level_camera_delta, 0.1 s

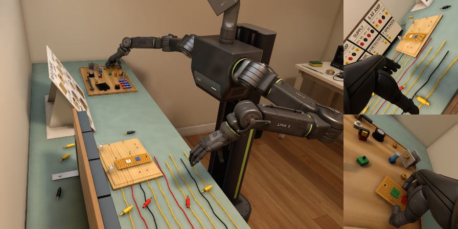R -330 669 1775, 0 100 0, -100 0 -6, 25, tips 13 13 90, 13 65 91, 5 37 62, -8 34 55, -18 33 50. L 157 563 734, 0 100 0, 100 0 10, 81, tips 13 10 103, 18 -89 104, 3 -90 105, -11 -90 102, -24 -88 86. Base. Camera 679, 4 48 88, 100 -8 0

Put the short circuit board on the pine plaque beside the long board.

R499498500500500500484t500504499i500496499m500500498r500500498l501500499 L500500500500500500500 B500500500
